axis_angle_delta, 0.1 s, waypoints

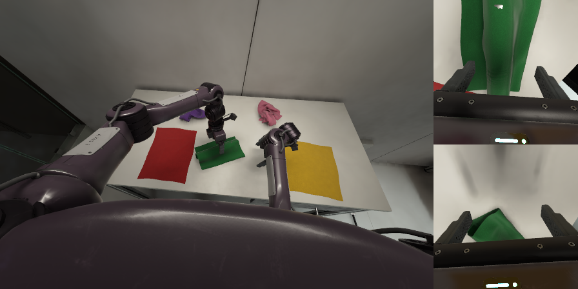R 471 -177 964, 0 31 -95, -100 1 0, 110. L 502 33 982, -15 -8 -99, -89 -43 17, 95. Base. Head 5 60. Camera 123 6 1640, 50 4 -87, 9 -100 0

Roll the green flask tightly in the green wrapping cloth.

right position: 0.0 -0.1 0.0; rotation: -0.74 -0.27 0.62 0.3
left position: 0.3 0.3 -0.4; rotation: -0.36 0.89 0.29 1.7; gripper: 7.5
base: 0.0 0.0 0.0
head: 0.1 -0.1
